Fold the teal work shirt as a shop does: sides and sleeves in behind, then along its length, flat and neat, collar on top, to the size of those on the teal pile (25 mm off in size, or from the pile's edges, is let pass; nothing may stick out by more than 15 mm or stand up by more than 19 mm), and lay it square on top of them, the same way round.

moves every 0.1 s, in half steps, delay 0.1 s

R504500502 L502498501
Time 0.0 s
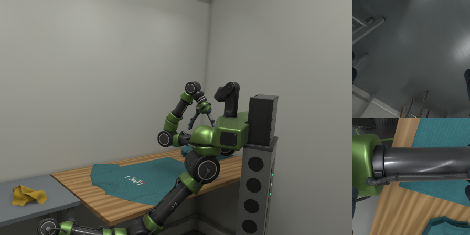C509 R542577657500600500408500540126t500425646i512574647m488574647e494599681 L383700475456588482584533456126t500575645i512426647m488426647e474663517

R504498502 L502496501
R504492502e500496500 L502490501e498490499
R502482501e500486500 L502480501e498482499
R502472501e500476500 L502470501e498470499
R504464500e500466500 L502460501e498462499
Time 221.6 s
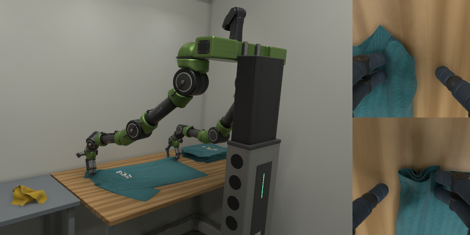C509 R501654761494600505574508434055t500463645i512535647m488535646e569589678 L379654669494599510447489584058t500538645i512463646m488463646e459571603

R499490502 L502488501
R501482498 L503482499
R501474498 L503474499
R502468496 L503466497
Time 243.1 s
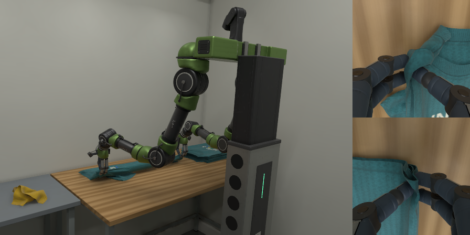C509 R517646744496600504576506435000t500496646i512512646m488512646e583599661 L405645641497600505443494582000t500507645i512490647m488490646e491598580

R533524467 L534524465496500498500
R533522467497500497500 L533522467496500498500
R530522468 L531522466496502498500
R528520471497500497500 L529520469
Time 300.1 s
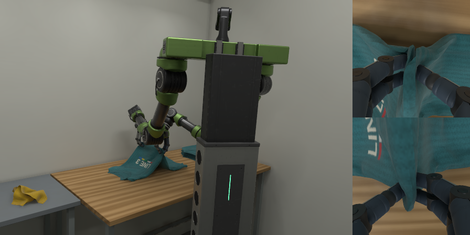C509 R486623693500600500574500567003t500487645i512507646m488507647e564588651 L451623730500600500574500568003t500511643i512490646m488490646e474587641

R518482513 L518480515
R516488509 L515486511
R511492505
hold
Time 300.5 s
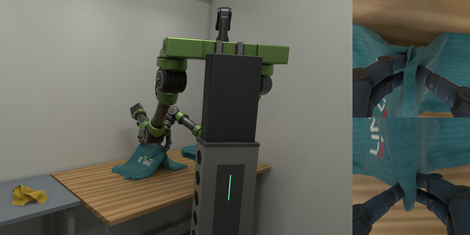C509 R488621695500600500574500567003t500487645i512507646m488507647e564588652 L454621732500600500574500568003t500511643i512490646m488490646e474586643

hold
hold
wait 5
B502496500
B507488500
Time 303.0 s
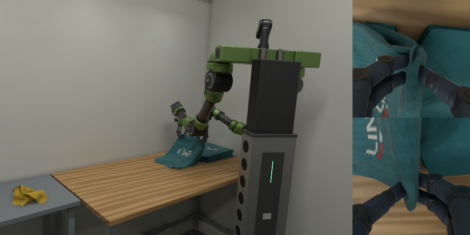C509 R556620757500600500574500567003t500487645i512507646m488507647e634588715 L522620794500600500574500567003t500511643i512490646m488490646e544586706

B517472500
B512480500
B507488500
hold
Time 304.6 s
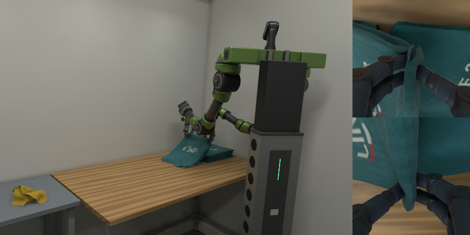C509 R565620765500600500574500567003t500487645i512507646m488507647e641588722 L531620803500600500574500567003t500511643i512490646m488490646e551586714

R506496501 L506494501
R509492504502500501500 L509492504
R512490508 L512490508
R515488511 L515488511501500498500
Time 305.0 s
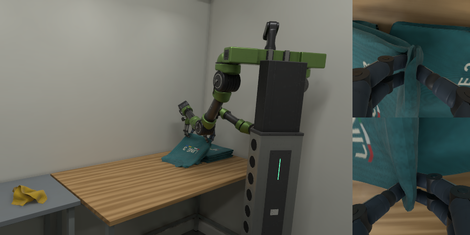C509 R566620766500600500574500567003t500487645i512507646m488507647e642588723 L532620803500600500574500567003t500511643i512490646m488490646e552586714

R518488515502500501500 L518486515
R521484516504500502500 L520482518503500499500
R524482520 L524480520503500499500
R528482521504500502500 L528480521503500499500
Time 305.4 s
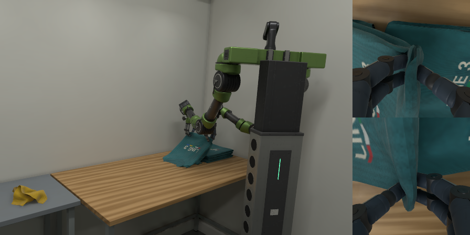C509 R568618768499600501574500567003t500487645i512507646m488507647e643588723 L534618806501600500574499567003t500511643i512490646m488490646e552585716

R529482524504500502500 L529480522
R530482525 L530482525503500499500
R530482525504498502500 L530482525503500497500
R532484526504500502500 L530482527
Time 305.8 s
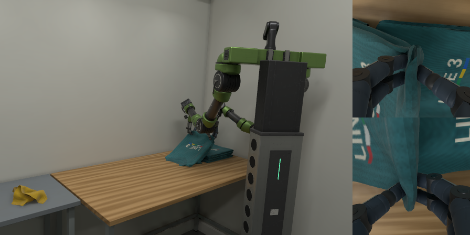C509 R572616772499600503574499567003t500487645i512507646m488507647e644588725 L538616809501600501574498567003t500511643i512490646m488490646e553583719

R530484525504500502500 L530484525
R532486526504500502500 L530484525502500496500
R532486526506500501500 L532486526503500497500
R532488526 L532486526
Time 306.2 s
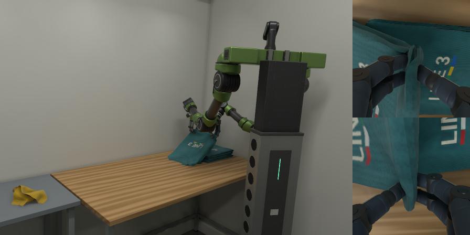C509 R577613776498600505574498567003t500487645i512507646m488507647e646589726 L543613814503600502574496567003t500511643i512490646m488490646e554582721

R532488526504500500500 L532488526503500497500
R532488526504500500500 L532488526
R532488526 L532488526503500497500
R532488526505500502500 L530488525
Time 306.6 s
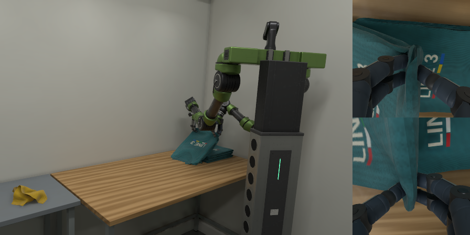C509 R581612781498600508574497567003t500487645i512507646m488507647e648589727 L547612818504600504574494567003t500511643i512490646m488490646e556580724

R531490523 L529488524503500497500
R528492520504500502500 L528490521
R527494519504500500500 L527492519
R521494516 L523494517503500499500
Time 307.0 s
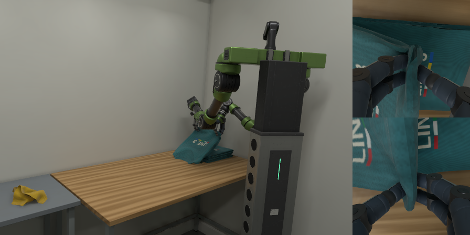C509 R586611784497599509574496567003t500487645i512507646m488507647e650589728 L552611822505600505574493567003t500511643i512490646m488490646e557578726

R518494515 L518494513
R513496510 L513496510
R512496508502500501500 L510496507501500498500
hold
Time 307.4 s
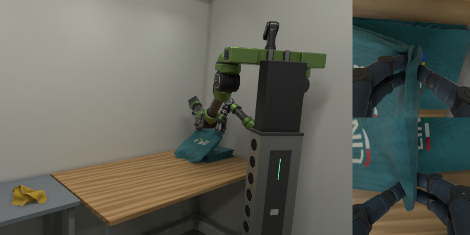C509 R588610787497599511574495567003t500487645i512508646m488507647e650589729 L554610824506600506574492567003t500511643i512490646m488490646e558577727

hold
hold
hold
hold
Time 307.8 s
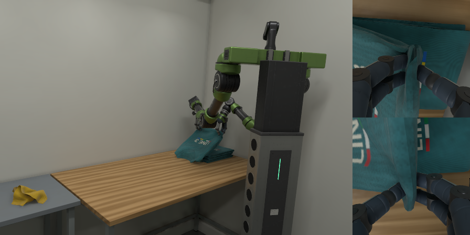C509 R589610787497599511574495567003t500487645i512508646m488507647e651589729 L555610825506600506574491567003t500511643i512490646m488490646e558577728

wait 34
R504500500 L504500500
R506502501 L506500501
R509504504501500498500 L511504505
R512506508502500496500 L514506508503500499500
R515508511 L517508512
R518512515504500495500 L518512513
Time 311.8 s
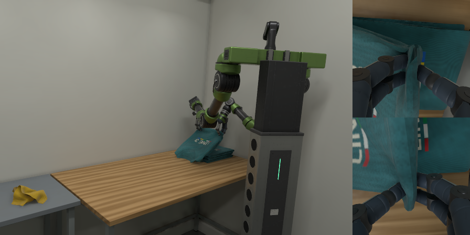C509 R590611788498599512574494567003t500488645i512508646m488507647e651589729 L556611826506600506574491567003t500511643i512490646m488490646e558577728

R521516516504502495500 L521514516504500500500
R524520520505502494500 L524518520
R526522521505502494500 L526520521
R528522521505500494500 L528522521504500500500
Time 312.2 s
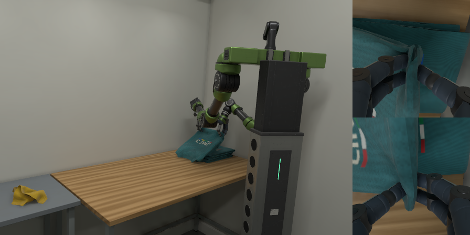C509 R593614791500599513574491566003t500488645i512508646m488507647e652589729 L559614828507599508574490567003t500511643i512490646m488490646e560576729

R528524521505500494500 L528522521
R526524521505500494500 L526524521504500500500
R526526521506500492500 L526524521
R524526520506500492500 L524526520504500500500
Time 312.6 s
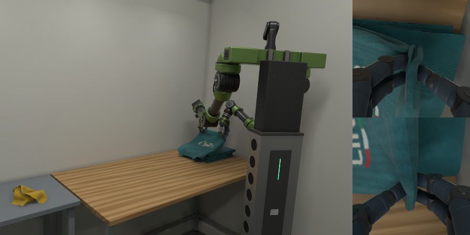C509 R597618795504599516574486566003t500488644i512508646m488508647e653589730 L563617832507599509574489567003t500511643i512490646m488490646e561575730

R524526520506502492500 L524526520504500500500
R522526519506502492500 L524526520
R522528519506502492500 L525528518504500502500
R522530519506500492500 L523528517504500502500
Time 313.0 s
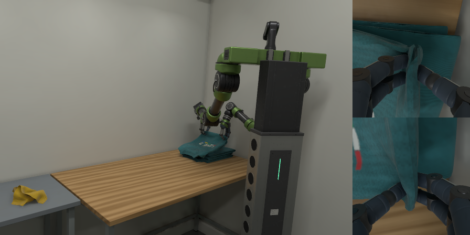C509 R600622798509598519574481565003t500488644i512508646m488508647e654590730 L566622836507599511574488566003t500511643i512490646m488490646e563574732

R523530517507500490500 L521530516
R521530516505500489500 L521530516504500500500
R518528515504500491500 L520528514504500500500
R517526512503500493500 L517524512
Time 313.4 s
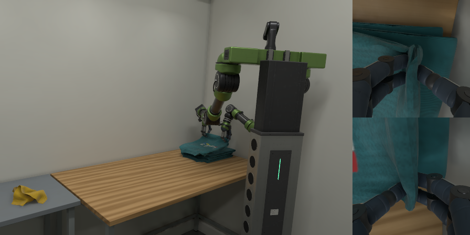C509 R604627801514597521573476564003t500488644i512508646m488508647e654590730 L570627838506599512574487566003t500511643i512490646m488490646e564572734

R513522510505500494500 L513520510504500502500
R512518508 L512516508
R508514506 L511512505
R505510502502500496500 L508510501
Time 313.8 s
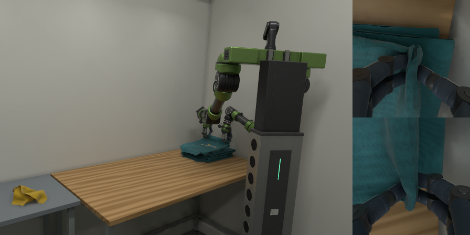C509 R606630803517596523572472564003t500488644i512508646m488508647e654590730 L572630840506599514574487566003t500511643i512490646m488490646e565571735

hold
L503502499
hold
hold
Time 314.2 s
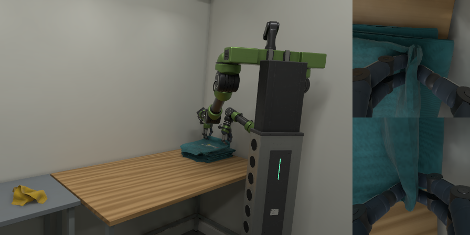C509 R606631804518596523571471564003t500488644i512508646m488508647e654590730 L572632841505599514574487566003t500511643i512490646m488490646e565570735

R503498499
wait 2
R503500499 L503498499
L503500499
R504504500 L503502499
R506504501503500499500 L504504500
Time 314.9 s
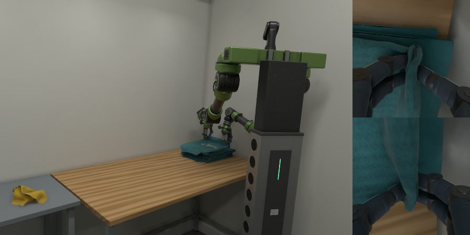C509 R606632804518595523571471564003t500488644i512508646m488508647e654590730 L572632841505599514574487566003t500511643i512490646m488490646e565570736

R507508503 L504506500503500499500
R507508503503500497500 L506508501
R509510504 L506510501
R509512504503500497500 L508510501
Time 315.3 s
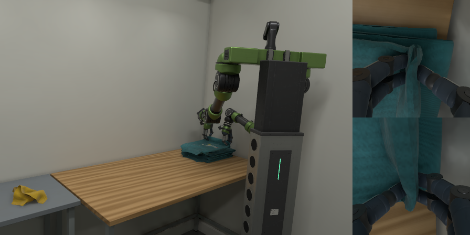C509 R607633805519595525571469563003t500488644i512508646m488508647e655590730 L573633842506599515574486566003t500511643i512490646m488490646e566570736

R511512505504500495500 L508510501
R511512505 L508512501501500498500
R511512505504500495500 L508512501
R509512504 L506510501
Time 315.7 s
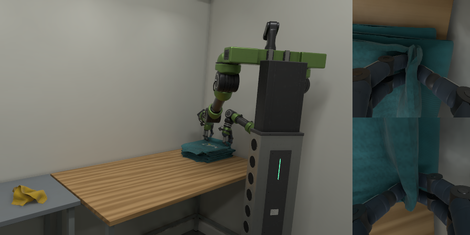C509 R609635806521594526570467563003t500488644i512508646m488508647e655590729 L574635842506599515574485566003t500511643i512490646m488490646e566569737

R509510504503502497500 L506510501
R507508503 L504508500
R505506502
R506504501501500498500 L503502499
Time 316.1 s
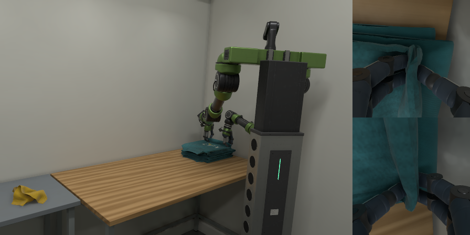C509 R610637806522594527571465562003t500488644i512508646m488508647e655590729 L575637843507599515574485566003t500511643i512490646m488490646e566567738

R504502500
L503500497
hold
hold
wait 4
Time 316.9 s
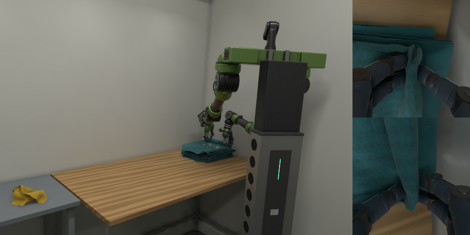C509 R610637807523593527570465562003t500488644i512508646m488508647e655590729 L575637843507599515574485566003t500511643i512490646m488490646e566567738

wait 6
R501502498 L502500496
R501504498 L502504496
R501508498 L502508496
R503512499 L501510498
R503512499 L501510498
R503512499 L502510496
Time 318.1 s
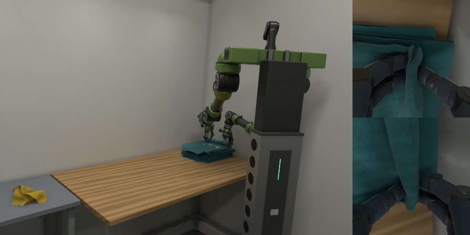C509 R610638807523593528570465562003t500488644i512508646m488508647e655590729 L575638843507599515574485566003t500511643i512490646m488490646e566566739

L500510496
R503510499
hold
hold
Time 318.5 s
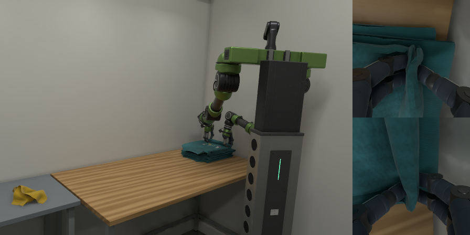C509 R610639807523593528570465562003t500488644i512508646m488508647e655590729 L575639843507599516574485566003t500511643i512490646m488491645e566566739

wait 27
R503506499 L502504496
R501504498 L500502496
hold
R500504496 L498504495
R498504495 L497504492
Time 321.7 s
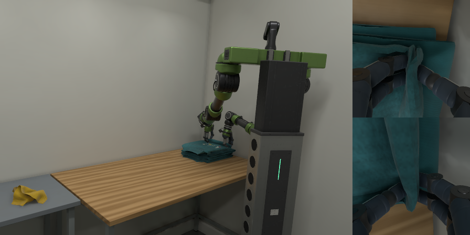C509 R610638807523593528570465562003t500488644i512508646m488508647e655590729 L575639843507599515574485566003t500511643i512490646m488491645e566566739

R497504492 L493504490
R493504490 L492504488
R492504490 L491504487
R492504490 L491504487
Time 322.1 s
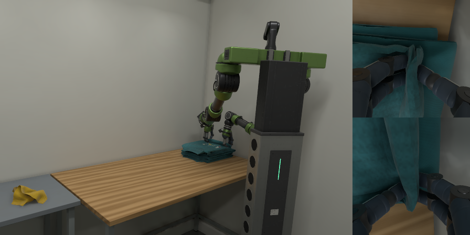C509 R610638806523593528570464562003t500488644i512508646m488508647e655591729 L574639842507599515574485566003t500511643i512490646m488491645e566568737

R492504490 L491502487
R493504490
R493504490 L493502490
R496504494
